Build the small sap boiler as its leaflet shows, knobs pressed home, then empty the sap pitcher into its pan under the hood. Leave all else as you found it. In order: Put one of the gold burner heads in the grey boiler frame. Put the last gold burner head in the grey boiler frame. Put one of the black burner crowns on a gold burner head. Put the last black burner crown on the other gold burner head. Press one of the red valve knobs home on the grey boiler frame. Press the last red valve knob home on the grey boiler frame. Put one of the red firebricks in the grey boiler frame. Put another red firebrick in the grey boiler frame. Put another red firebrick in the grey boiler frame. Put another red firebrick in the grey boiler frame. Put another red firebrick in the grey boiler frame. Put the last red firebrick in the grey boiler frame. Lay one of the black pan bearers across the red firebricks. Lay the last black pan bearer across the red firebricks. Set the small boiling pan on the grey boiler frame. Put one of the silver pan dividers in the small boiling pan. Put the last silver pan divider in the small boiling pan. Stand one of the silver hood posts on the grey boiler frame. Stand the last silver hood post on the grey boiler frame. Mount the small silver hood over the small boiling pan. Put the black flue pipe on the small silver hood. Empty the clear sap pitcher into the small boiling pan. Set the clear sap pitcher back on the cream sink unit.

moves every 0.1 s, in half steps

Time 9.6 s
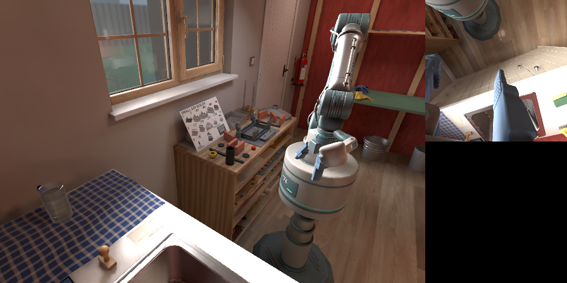C528 R592618404500600501526501403090e627509480

R502498502
B499499497
B498496489
B496491479
B493487468
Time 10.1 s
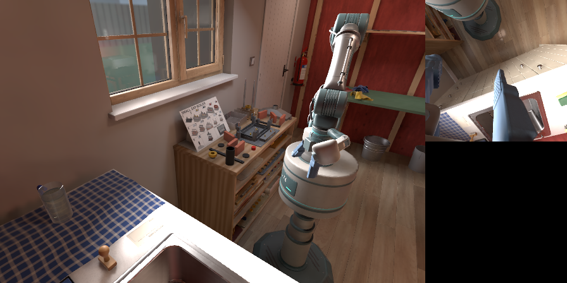C528 R588619409501600501522501402090e627509482

B490483458
B488480449
B486477441
B484475434
B483472429
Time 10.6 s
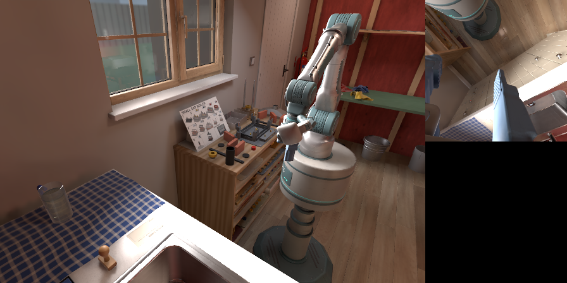C528 R576618436501600501501501400090e629509497

B482470424
B481469421
B481469420
B481470420
B481470422
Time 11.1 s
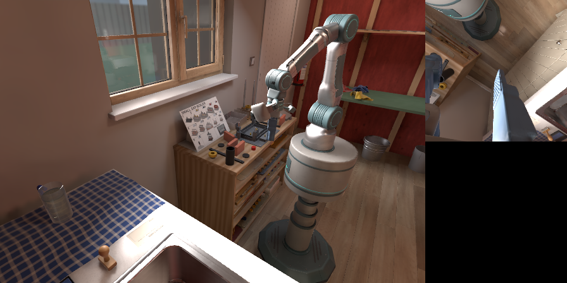C528 R568618476501600500471501404090e637509518

B482471425
B483472430
B485475436
B486478443
B488481451
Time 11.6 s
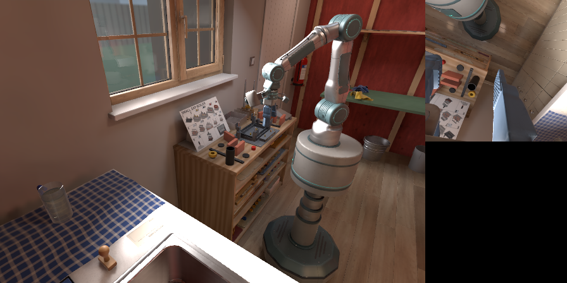C528 R571618509501600500449500414090e649509534

B491484461
B494488471
B496493481
B498497491
B501498494
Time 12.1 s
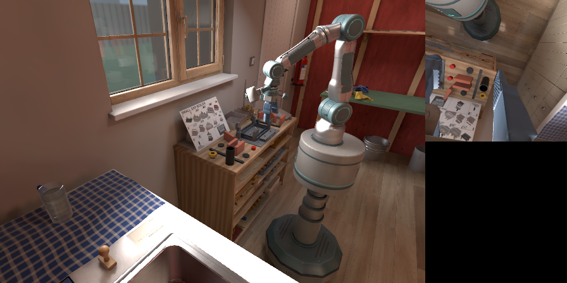C528 R574618519501600500442500419090e655509539

B505496487
B508493476
B511489466
B515486456
B517483447
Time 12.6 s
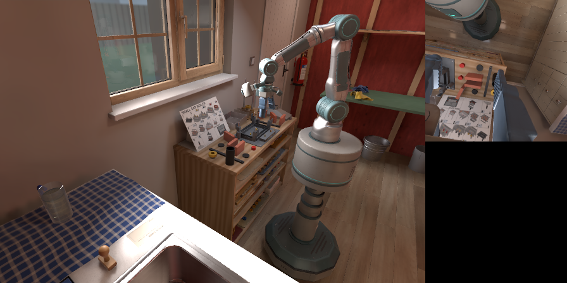C528 R571618540501600500433501426090e654509548

B519481439
B521478432
B523476427
B524475423
B525475421
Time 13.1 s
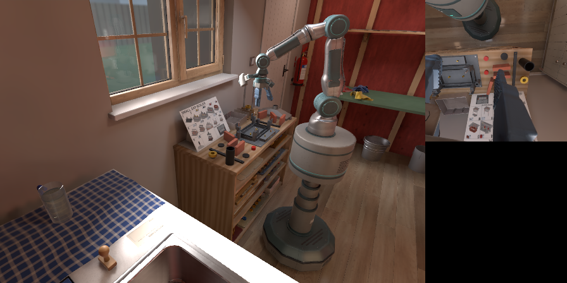C528 R573618585501600500415501447090e655509570

B525474420
B525474421
B524475423
B523476426
B521478431
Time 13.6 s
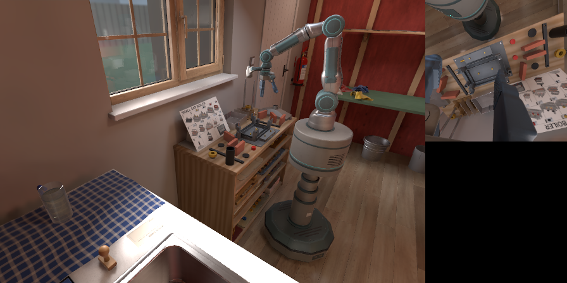C528 R589618630501600499404501473090e664509593

B519480438
B517483446
B515486455
B512489464
B509492474
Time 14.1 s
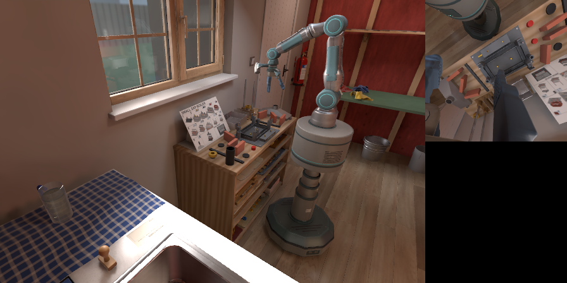C528 R605618655501600499400500490090e673509606

B505495484
hold
hold
hold
hold
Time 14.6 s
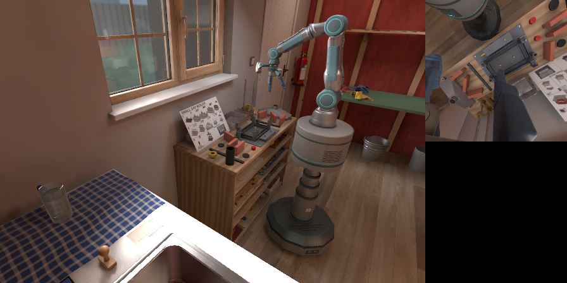C528 R607618657501600499400501492090e674509608

hold
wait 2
R502500498
R502510498e500512500
R502524498e500528500
R503540496e498540502
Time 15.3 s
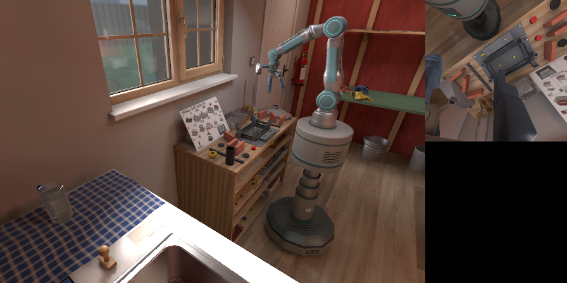C528 R607622657501600499400501492090e674512608

R502548498e495542503
R502546498e495542503
R502540498e500540502
R503536496e500540500
R502534498e500540500
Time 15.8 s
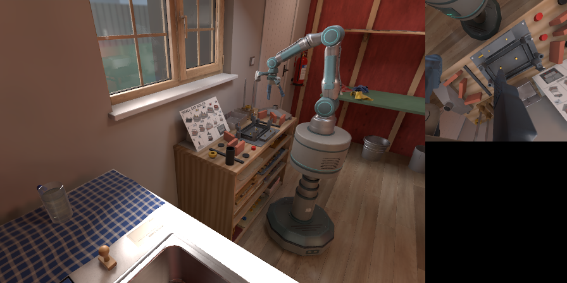C528 R607634657501600499400501492090e673523609

R502534498e502540500
R502526498e505540497
Re505524497
hold
hold
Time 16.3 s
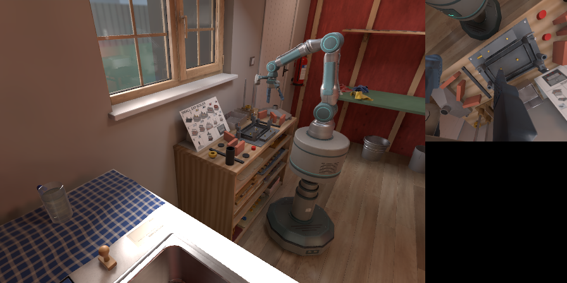C528 R607639657501600499400501492090e674530608

hold
hold
R497480492
R486466482500496500500
R459484460500490500500
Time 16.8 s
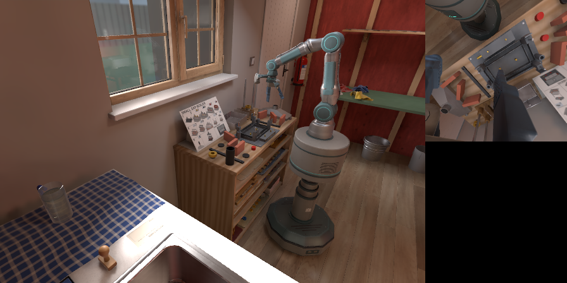C528 R605636656501600499400501491090e675530607

R434518438500484500497
R417538424500480500500
R412542419500480502496
R412542417500480502500
R410542417498478502500
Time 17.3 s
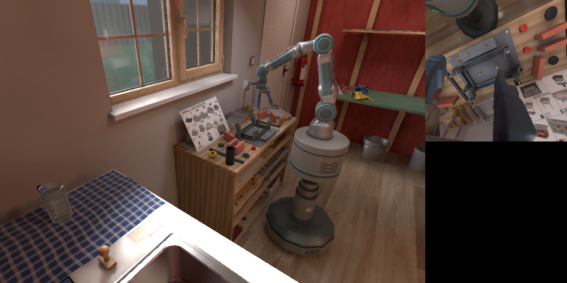C528 R584645637502600501403502474086e661533609

R410542417498478502500
R410544419499480504497
R412544417499480504507
R412542417497478504500
R410542419498478502500
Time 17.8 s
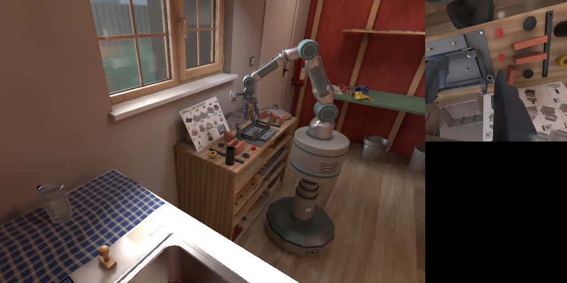C528 R559657615501600500410501456083e639541605

R410544419500480502496
R412544417499480504500
R412542417497478504495
R412542419497478504500
R410544419500480502500
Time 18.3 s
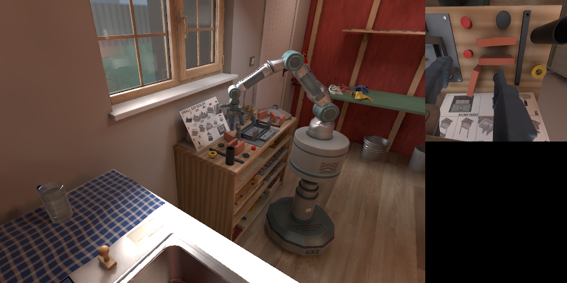C528 R535669594501600500421501439077e617556597

R410544419500480502500
R412544419497480504497
R412542419497478504500
R412542419499478504500
R417542424500480502500
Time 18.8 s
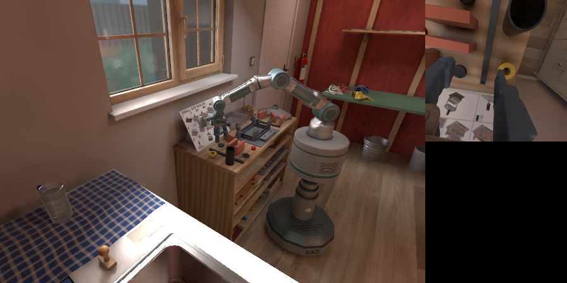C528 R510681573501600501434501425074e598582586

R428540436498484502500
R455540460497490504500
R480540481499496504503
R497530495
R500518500
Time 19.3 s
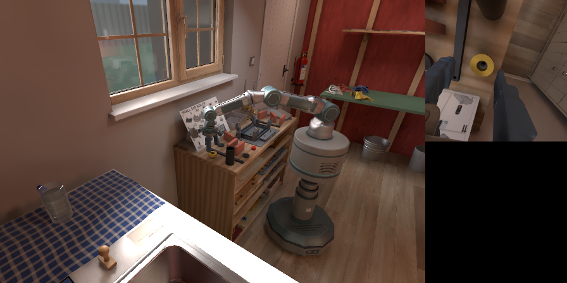C528 R500691563500600501441501420076e590602581

R502508502498500502496
hold
R502496502500500500500
R502496500
hold
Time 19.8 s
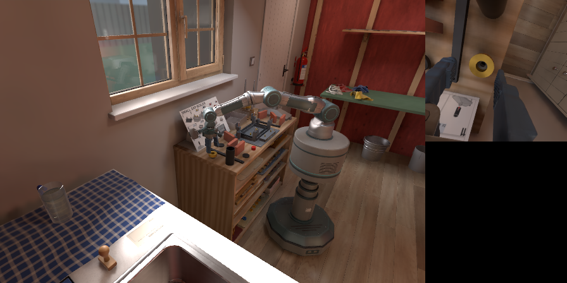C528 R499693563500600500441500420072e590603581

hold
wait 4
R506494501
hold
hold
hold
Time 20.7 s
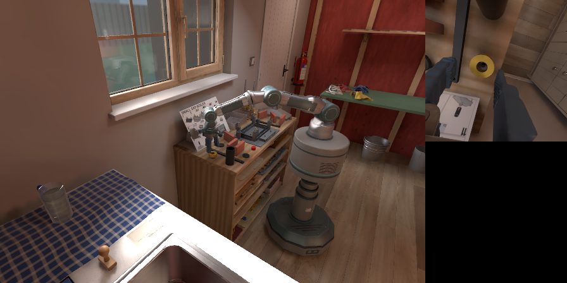C528 R500692563500600500441500420072e590602581

R508518503
R511538506
R511542508500498500500
R507532507
R504516503
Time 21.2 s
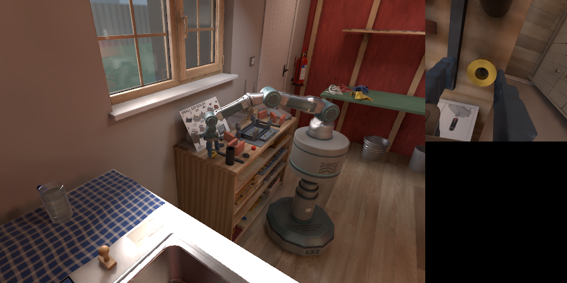C528 R501700564500600500441500419072e590604581

R504504501
hold
hold
hold
R502498500500500500460
R502498500500500500460
